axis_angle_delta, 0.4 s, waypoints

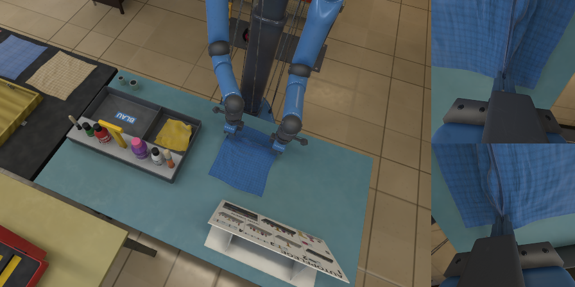R 472 41 859, 5 6 -100, 100 -1 5, 5. L 474 243 858, 5 -7 -100, -100 0 -5, 5. Base. Camera 1045 172 1911, -43 -16 -89, -38 92 2

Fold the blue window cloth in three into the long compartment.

right position: 0.6 -2.6 8.5; rotation: 0.01 -1.00 0.10 10.4; gripper: 0.0
left position: 0.2 -2.6 8.5; rotation: 0.00 -1.00 0.09 10.5; gripper: 0.6
base: 0.0 0.0 0.0
